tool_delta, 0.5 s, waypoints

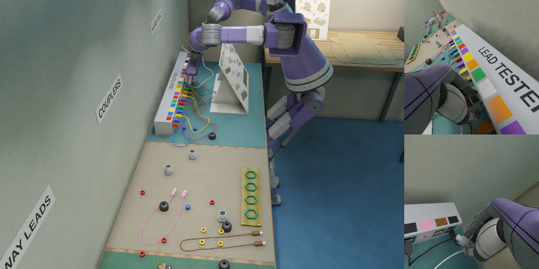R -4 806 1945, 0 100 2, -57 -1 82, 8, tips 15 34 124, 24 57 125, 6 56 126, -10 43 56. L -77 912 1652, -10 99 2, 13 0 99, 8, tips 14 -36 125, 24 -58 125, 7 -58 126, -10 -43 56. Base. Camera 966, 0 60 80, 100 1 0

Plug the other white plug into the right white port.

R501501500500500500492t501520493i498491497m500490495r500500500 L510500500500498500492t506470487i498514495m499515493r500500500 B500500500
